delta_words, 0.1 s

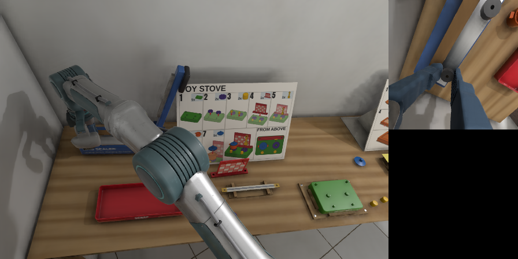R -282 666 463, -1 100 0, 34 0 -94, 24. Base. Camera 752, 7 78 63, 100 -9 0

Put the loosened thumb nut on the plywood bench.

R up 3 tipaway 0 close 8 B500500500
